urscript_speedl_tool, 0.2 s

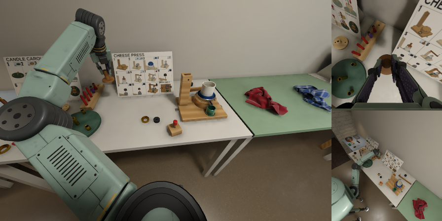R -336 259 596, -29 87 40, 81 0 59, 23. Base. Head -6 43. Camera 501, 0 69 73, 100 0 0

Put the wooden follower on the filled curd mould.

speedl(in_tool([0.000, 0.000, 0.000, 0.00, 0.00, 0.00]), a=5)
rq_move(227)
set_base([0.019, -0.112, 0.00])
set_head([0.00, 0.00])
